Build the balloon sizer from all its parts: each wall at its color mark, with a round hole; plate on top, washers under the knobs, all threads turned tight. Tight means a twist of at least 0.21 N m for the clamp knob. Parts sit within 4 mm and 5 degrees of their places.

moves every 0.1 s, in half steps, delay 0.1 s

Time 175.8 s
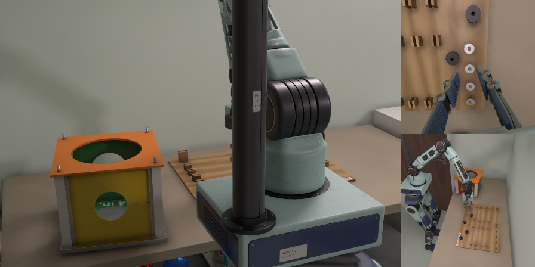C520 R525655604500600500553500415038e514518548

hold
R501530498
R500558496497500501500
R500560496
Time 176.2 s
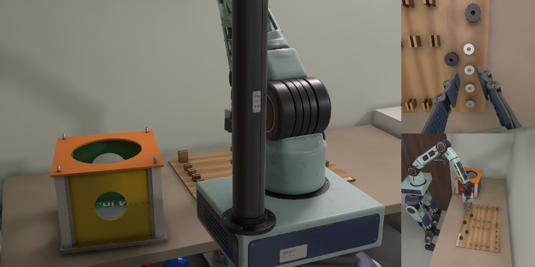C520 R525659604500600500553500415038e514519549

R501542498
R500520500
R500506500
hold
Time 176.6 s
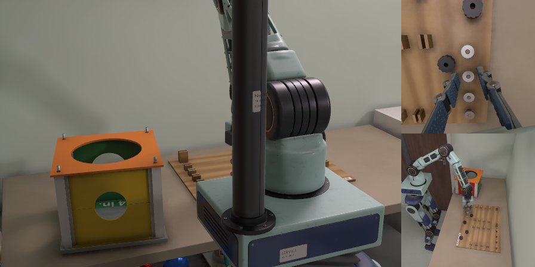C520 R525667604499600499553499415038e515525554

R500500500500500500462
hold
hold
hold
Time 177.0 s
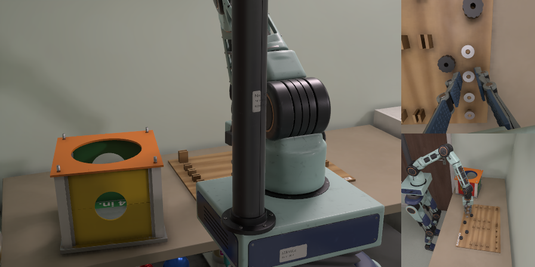C520 R525667604499600499553499415024e515526554

hold
hold
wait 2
R496474489
R491448478500498500500
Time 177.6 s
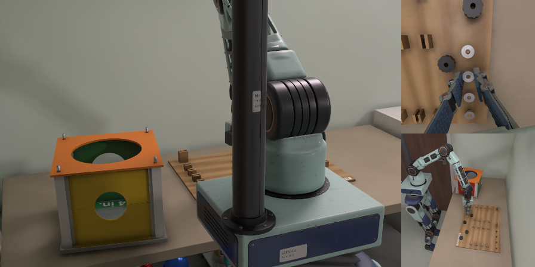C520 R525667604499600499553499415022e515526554

R472426457500490500500
R453418441499482497500
R444416434499478497500
R438420431498474499500
